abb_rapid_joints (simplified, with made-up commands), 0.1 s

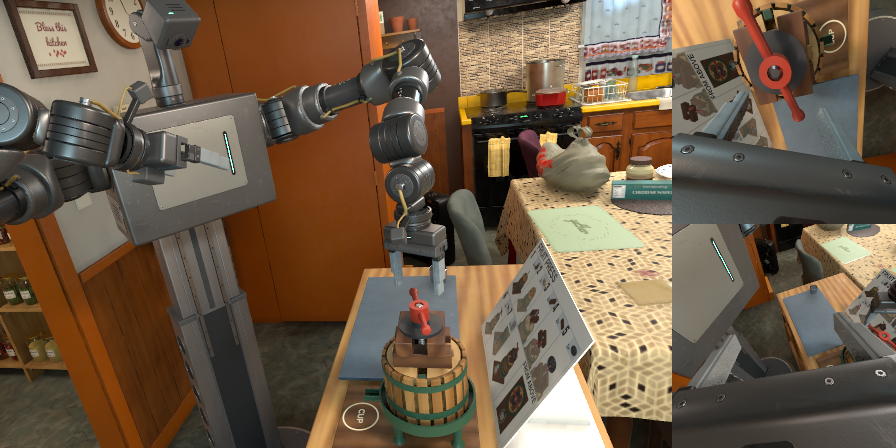R joints 84 41 -49 120 -61 46 -104, 368 -81 1397, -42 78 -46, 86 50 7, 110. L joints 107 26 -124 96 -60 12 -97, 557 232 1102, 2 -3 -100, -97 -25 -1, 79. Torso joints 913. Base. Camera 1137 -316 1546, -78 51 -35, 58 80 -14
T_ROB_R: MoveAbsJ [83.9,40.5,-48.5,119.5,-61.2,46.0,-103.5], v10, fine, tool0;
T_ROB_R: g_MoveTo 110.0;
T_ROB_L: MoveAbsJ [107.1,26.4,-124.2,96.0,-60.3,12.2,-97.0], v10, fine, tool0;
T_ROB_L: g_MoveTo 79.1;
Set_torso [912.8];
Set_base [0.0,0.0,0.0];

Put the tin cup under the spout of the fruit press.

T_ROB_L: MoveAbsJ [107.3,35.7,-123.5,105.3,-60.0,7.2,-88.4], v400, fine, tool0;
T_ROB_L: g_MoveTo 84.7;
